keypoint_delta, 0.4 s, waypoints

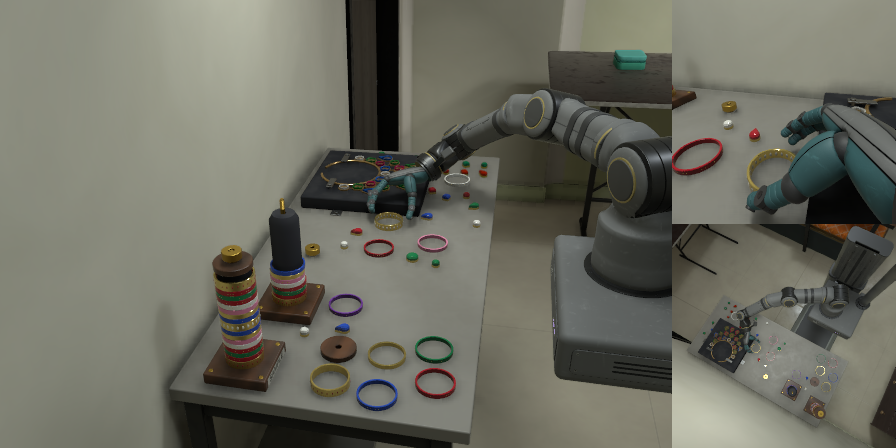R 88 679 1301, -29 67 -69, -95 -10 30, 68, tips 13 -1 105, 17 79 105, 4 79 105. Base. Camera 709, -2 48 88, 100 4 0

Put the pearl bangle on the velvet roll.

R498510495488499504511502496t500505500i500493500m500495500 B500500500
